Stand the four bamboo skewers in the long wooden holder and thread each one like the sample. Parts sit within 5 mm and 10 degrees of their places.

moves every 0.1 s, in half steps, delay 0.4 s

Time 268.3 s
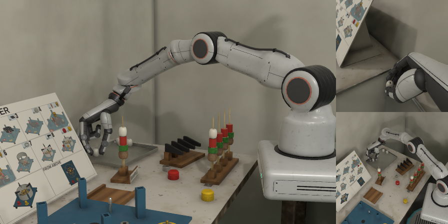C512 R436622656504594467401499487016t521547677i534584678m509585677r486557588l470557579e537528620

R539426480500488500500
R562432471500482500500
R579442465500478500500
R588444461499476498500
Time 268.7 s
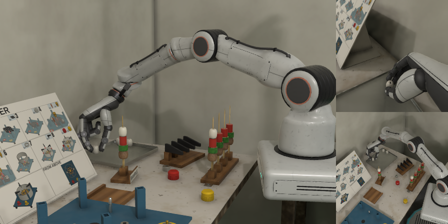C512 R437617656504594467401499487016t521547677i534584678m509585678r486558586l469557578e538525620

R588444461499476498500
R587446459499476498500
R585446460499476498500
R586446461498476496500
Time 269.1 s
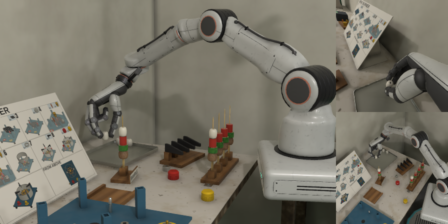C512 R448603651506595468403498475016t521547677i534584678m509585678r486558586l469557578e544508616

R588446461498474496500
R588448461496474497500
R588448461497476499500
R588452461499476498500
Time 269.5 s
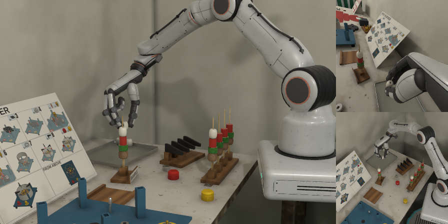C512 R467592642511595471409498459016t521547677i534584678m509585678r486558586l469557578e553493610

R589454460498474496500
R591460459498472496500
R593464458498472496500
R597470456498472496500
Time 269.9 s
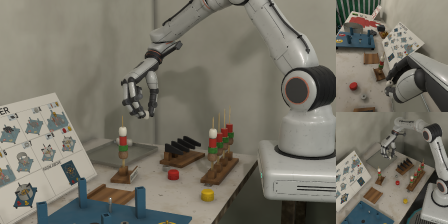C512 R486581634516595474417498444016t521547677i534584678m509585678r486558586l469557578e563482603

R597474458499472498500
R599480457497470499500
R597486456498470496500
R595494457498470496500
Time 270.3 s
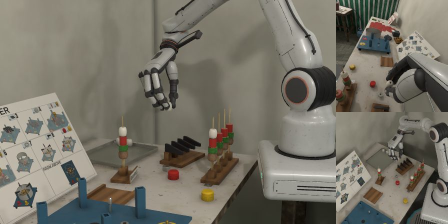C512 R505573625521595478430499429016t521547677i534584678m509585678r486558586l469557578e572473594

R593498458499472498500
R573500468499478498500
R553502476498484496500
R528502488498490496500
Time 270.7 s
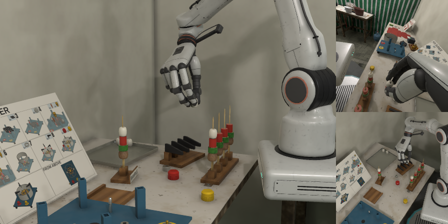C512 R526569616525595484446499416016t521547677i534584678m509585678r486558586l469557578e582467584

hold
hold
hold
R499506503
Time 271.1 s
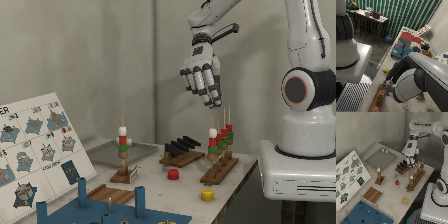C512 R542569609527596488461500408016t521547677i534584678m509585678r486558586l469557578e589464576

R499514503
R501516502
R500514500
hold
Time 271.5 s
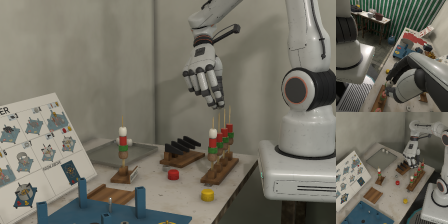C512 R543569609528595488462500407016t521547677i534584678m509585678r486558586l469557578e588464576

hold
hold
R502522499
R502546499
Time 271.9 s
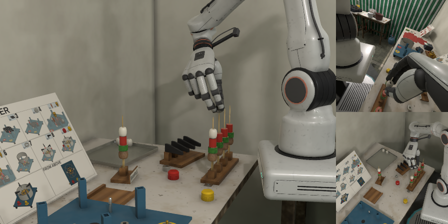C512 R542572609529595488462500407016t521547677i534584678m509585678r486558586l469557578e587465578

R500562500
R499560498
R501548497
R502528499t501503500i500499500
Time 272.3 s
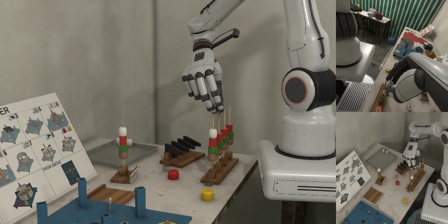C512 R542574609528595488462500407016t521547677i534584678m509585678r486558586l469557578e587465579

R502512499t500501500
Rt500499500i500501500m500501500
Rt500499500i500501500m500502500
Rt500498500i500502500m500503500
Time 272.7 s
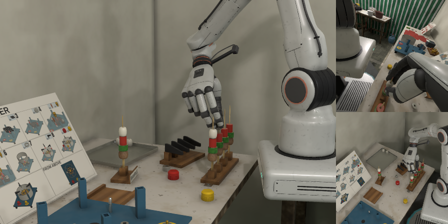C512 R542586609529595488462499407016t521547677i534584678m509585678r486558586l469557578e582467584

Rt500497500i500503500m500503500
Rt500498500
Ri500503500r500500503l500500502
Rr500499504l501498504
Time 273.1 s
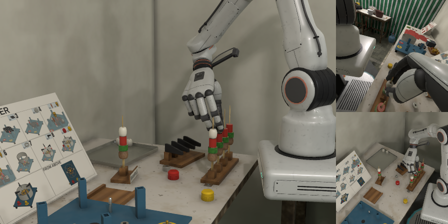C512 R542588609529595488462500407019t521546677i534585678m509586678r486558586l469557578e582467585

Ri499501500r500499506l501498504
Rr500500503l501499504
Rr500500503
Rl500500502
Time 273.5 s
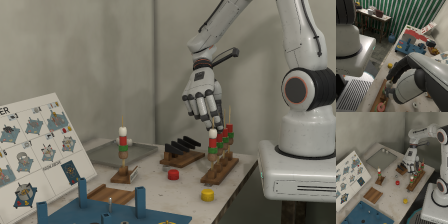C512 R542588609529595488462500407024t521543677i534588678m509589678r486558587l469557578e582467585

R500494500
R500472500
R500444500
R500418500500502500500
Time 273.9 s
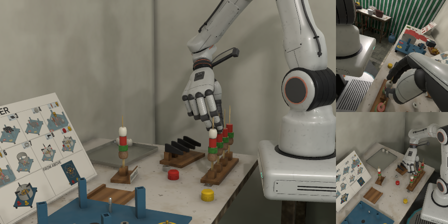C512 R542588609529595488462500407025t521543677i533589678m509589678r486557593l470556584e582467585

R496408506500506500500
R483426524501518497500
R470460542502530495500
R455486558501538493500
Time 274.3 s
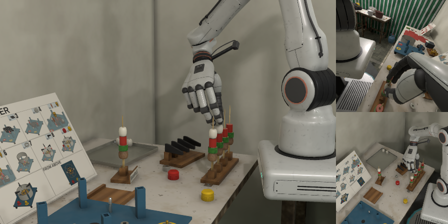C512 R542580609528595488462500407025t521543677i533589678m509589678r486557593l469555585e584466582

R446502565499540494500
R439512566500538496500
R436520559501538497500
R429526556504540498500
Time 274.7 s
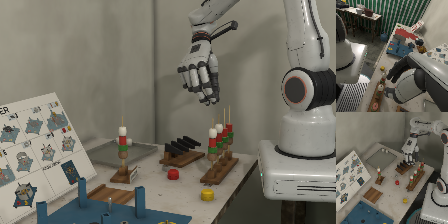C512 R537566616528595485448502415025t521543677i533589678m509589678r486557593l469555585e587465579

R426532553504538500500
R423536556505538502500
R424538558505540502500
R425538560504540503500
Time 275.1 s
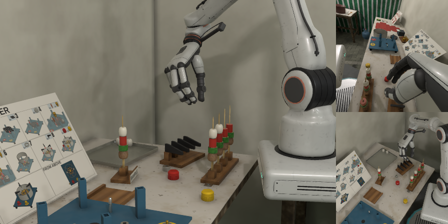C512 R524569629526594476425504433025t521543677i533589678m509589678r486557593l469555585e581469590

R425540560504540504500
R429542563504540504500
R429542564504540504500
R433544567504540504500
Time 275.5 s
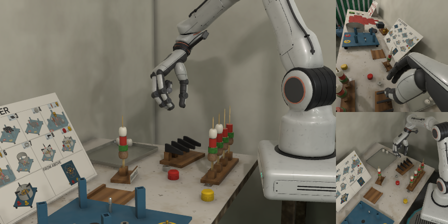C512 R507577641519594471410505458025t521543677i533589678m509589678r486557593l469555585e575474599

R434546569504540504500
R438548569504540504500
R442548567504540504500
R446550570503540505500
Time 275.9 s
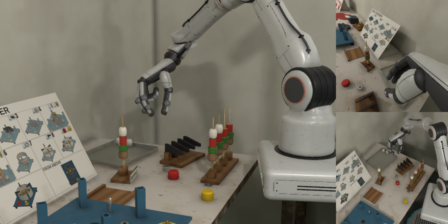C512 R491586655509594467401504485025t521543677i533589678m509589678r486557593l469555585e569481607

R448554571503540505500
R453558571503540505500
R457558566503538505500
R471552550504530504500
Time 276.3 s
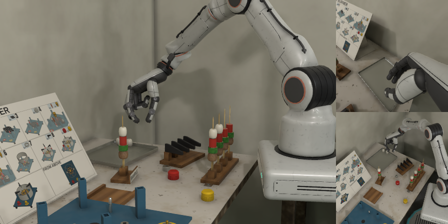C512 R477596670498594466401503514025t521543677i533589678m509589678r486557593l469555585e564489615

R484540530504520503500
R494522514
hold
hold
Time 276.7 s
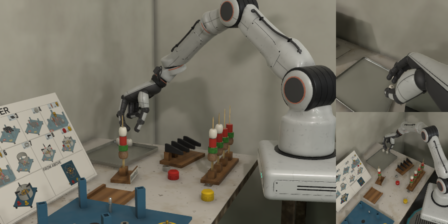C512 R467608685487594467408501540025t521543677i533589678m509589678r486557593l469555585e559500622

hold
hold
hold
hold
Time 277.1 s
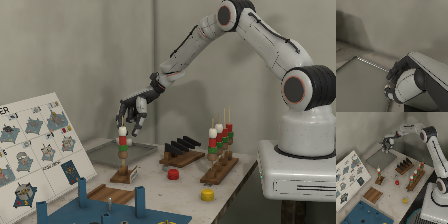C512 R465613688484594469411500546025t521543677i533589678m509589678r486557593l469555585e558503624

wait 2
R503510496
R503522496
R503528496
R502522499
R502520499
R502518499
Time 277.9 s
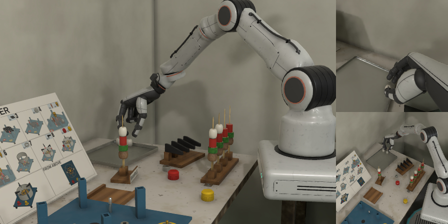C512 R465614688484594470411499546025t521543677i533589678m509589678r486557593l469555585e558503624

R501510497
R501500497
R501496497502502499500
Rt500504500i500497500m500498500
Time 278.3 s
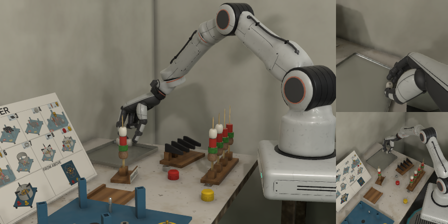C512 R465619688484594469411500546025t521543677i533589678m509589678r486557593l469555585e557506625

Rt500506500i500494500m500495500
Rt500506500
Rt500501500i500494500m499500500
Rt500503499i500499499m500499499
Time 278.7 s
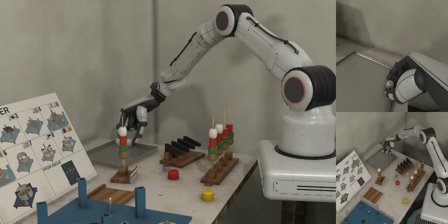C512 R465621688484594470411500546025t521543677i533589678m509589678r486557593l469555585e556507625

Rt500506498i500498499m500497499r500501498l501500498
Rr500501496l501501496
Rr500500496
Rr500500496l500501497
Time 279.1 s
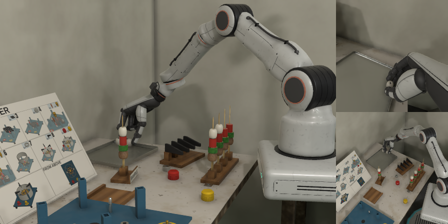C512 R465621688484594470411500546018t521547678i534584679m509586678r486557593l469555585e556507625

hold
Rr500501497l500501498
R504494498
R503474496
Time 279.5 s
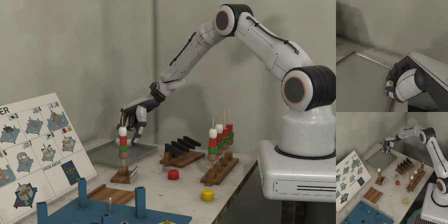C512 R465621688484594470411500546016t521548677i534584678m509587678r486557590l470556581e556507625

R503448496500498500500
R514430488500492500500
R532428475500484500500
R550432461500474500500
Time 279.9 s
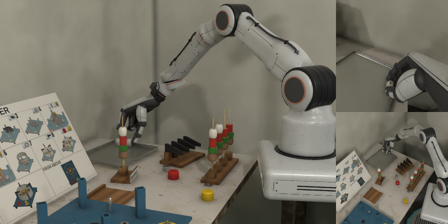C512 R465621688484594470411500546016t521548677i534584678m509587678r486558587l469557579e556507625

R561440452500466500500
R568446448500462500500
R570448447497460499500
R568446448497462499500
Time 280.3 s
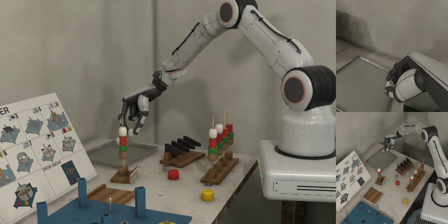C512 R468609686486594470409499541016t521548677i534584678m509587678r486558587l469557579e560499622

R566448449497462499500
R567446446497462499500
R569448445497462499500
R567448446497462499500
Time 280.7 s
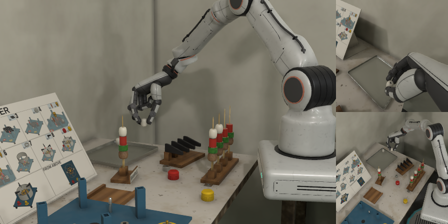C512 R482597675493595469401498516016t521548677i534584678m509587678r486558587l469557579e567490617

R565450447496462497500
R565454447496462497500
R566460449499462498500
R566464449499462498500
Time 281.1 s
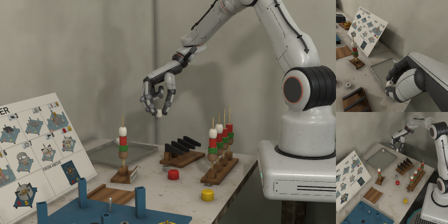C512 R496586664501595469401498490016t521548677i534584678m509587678r486558587l469557579e573483612

R563466448496462497500
R563472448496462497500t501504499i499497499m500496498l501500499
R562476449497462499500
R563480451497462499500
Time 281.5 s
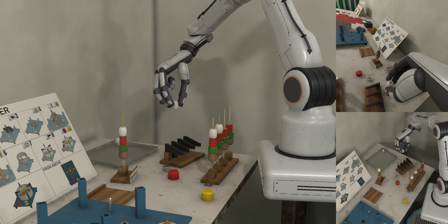C512 R511576653510595471407499463016t521548677i534584678m509587678r486558587l469557579e577477605

R564482450498462496500
R561488452498464496500
R558492451497462499500
R560496450497462499500
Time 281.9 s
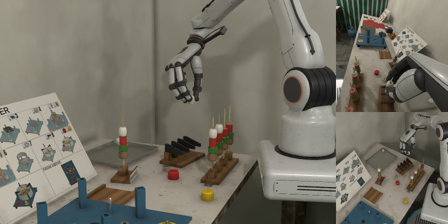C512 R524570643517595475421499439016t522547677i534584678m509586678r486558586l470557578e580473599

R557500453499464498500
R551502459498468496500
R539502467496476497500
R522502482497486499500
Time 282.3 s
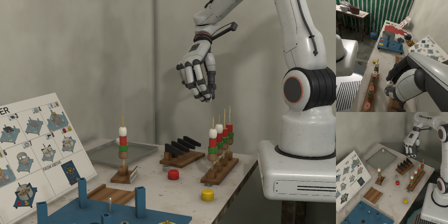C512 R538567633524595482441500420017t522547677i534584678m509586678r486558586l470557578e584469591

hold
hold
hold
hold
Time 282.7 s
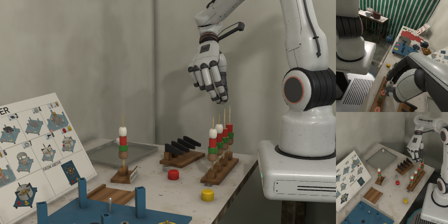C512 R548568625528595488460500408017t522547677i534584678m509586678r486558586l470557578e586466584

hold
R499500498
hold
hold
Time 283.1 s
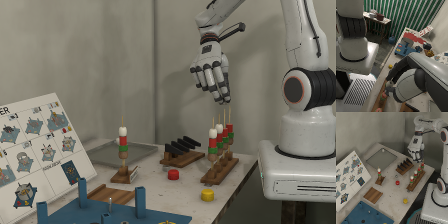C512 R549568624528595488462499407017t522547677i534584678m509586678r486558586l470557578e586466584

hold
R502504504
R504508507
R503510505
R501510502
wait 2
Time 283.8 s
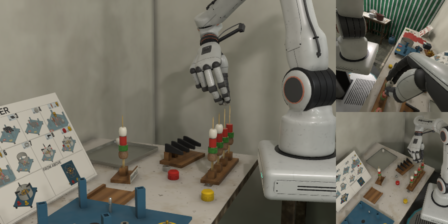C512 R549569625529595488462499407017t522547677i534584678m509586678r486558586l470557578e586466585

hold
R501522497
R501546497
R501560497
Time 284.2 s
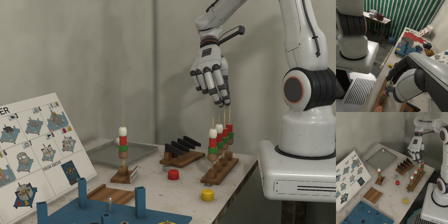C512 R549570625529595487462499407017t522547677i534584678m509586678r486558586l470557578e585467586

R502562499
R502548499i500499500m500499500
R499530498t500502500
R499512498t500501500
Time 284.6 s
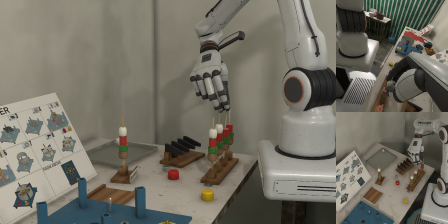C512 R549577625529595487462499407016t522547677i533583678m509585677r486558586l470557578e584467588

Rt500499500i500501500m500500499
R502498499t500498500i500502500m500501500
Rt500497500i500503500m500502500
Rt500497500i500503500m500503500
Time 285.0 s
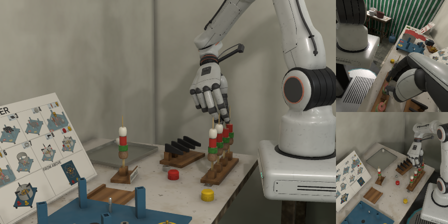C512 R549586625529595487462499407012t522550676i533582678m509585677r486558586l470557578e582470592

Rt500497500i500503500m500503500
Ri500503500r500500503l500499502
Rt499498500i500503500
Rr499501505l500500504
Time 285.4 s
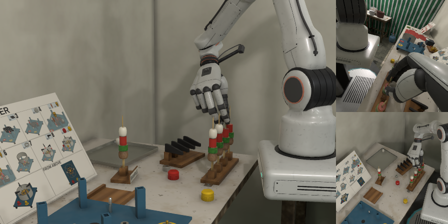C512 R549586625529595488462499407017t522547677i533584678m509586677r486558586l470557578e582470592

Rr500500503l500500502
Rr500500503l500500502
Rr500499502l500500502
Rr500499502
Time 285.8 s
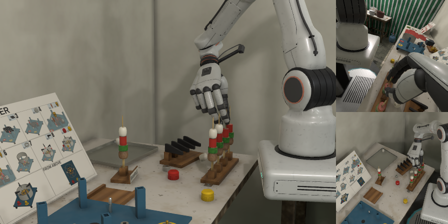C512 R549586625529595488462499407022t522545676i533588677m509588677r486558589l469556580e582470592

Rl501499502
Rr500500501
Ri500501500
hold
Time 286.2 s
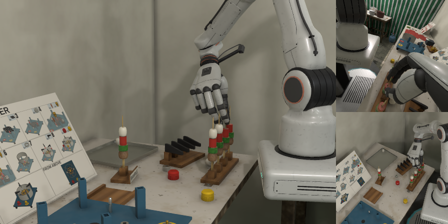C512 R549586625529595488462499407023t521544676i533588678m509588677r486557592l469557583e582470592

hold
hold
hold
hold
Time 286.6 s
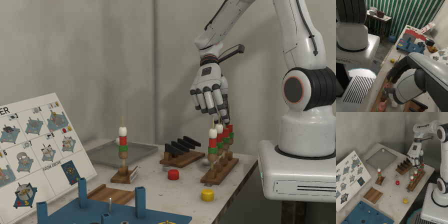C512 R549586625529595488462499407023t521544676i533589678m509588677r486557594l470556584e582470592

hold
hold
hold
hold
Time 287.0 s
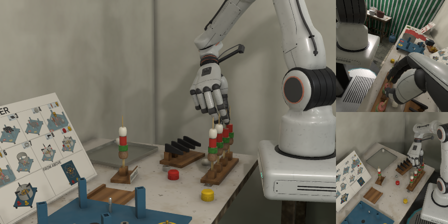C512 R549586625529595488462499407024t521544676i533589678m509588677r486557594l470556584e582470592

R499480498
R499460498
R502440499
R502434499
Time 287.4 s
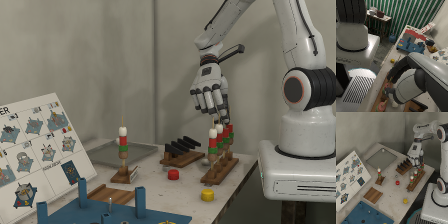C512 R549586625529595488462499407024t521544676i533589678m509588677r486557594l470556584e582470592

R502444499
R502460499
R502480499
hold
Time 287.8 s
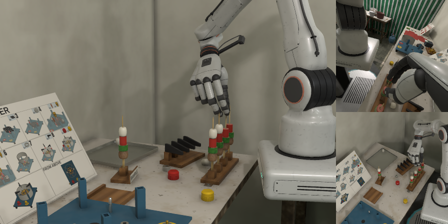C512 R549577625528595488462500407024t521544676i533589678m509588677r486557594l470556584e584468589

hold
hold
Ri500500501m500501501
Rt500493502i500509503m499496497
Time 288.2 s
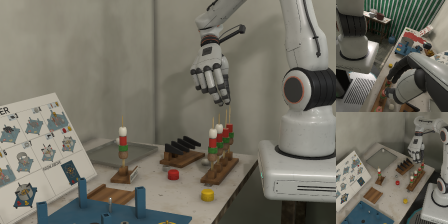C512 R549570625528595488462499407024t521544676i533589678m509588677r486557594l470556584e586466585

Rt499476504i497528505m498480480
Rt500458502i493545501m498474455
Rt501454498i493546496m500480441
Rt501463495i492531494m501494457
Ri494515496m501499479
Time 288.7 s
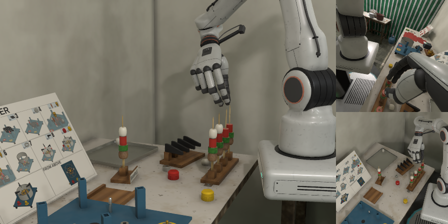C512 R549570625528595488462499407026t521543677i533591679m509588677r486557594l470556584e586467586

Rm501499491
Rt500497499m501500493
hold
hold
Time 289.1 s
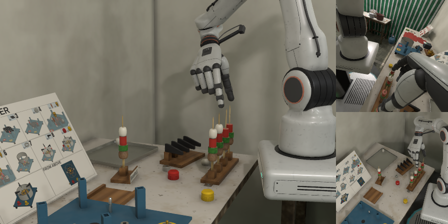C512 R549570625528595488462499407088t522493678i526644678m508562616r486557594l470556584e586467586

hold
hold
hold
hold
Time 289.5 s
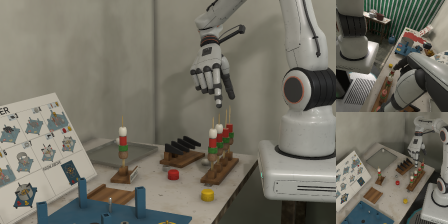C512 R549570625528595488462499407099t522484675i522646677m509562606r486557594l470556584e586467586

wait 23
R492502506504512503500t500511502i500494501
R484504513510526506500t500517502i500488501
R479506517512534510500t500516501i500489500
R478506518512534510500t500511500i500493499
R477506521512534510500t500510499i500493499
R473506522513536509500t500512500i500488500
R473508522514536511500t500512500i500488500
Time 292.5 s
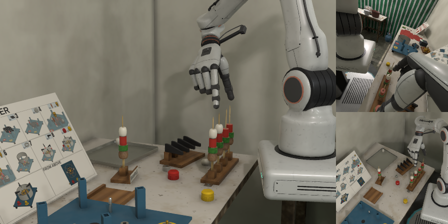C512 R547570627526596488454501411085t522494677i522638679m509562606r486557594l470556584e587466585

R473508522514534511500t500512500i500488500
R471508523513534512500t500510500i500488500
R470508524513534512500t500509500i500488500
R470510524513536512500t500509500i500488500
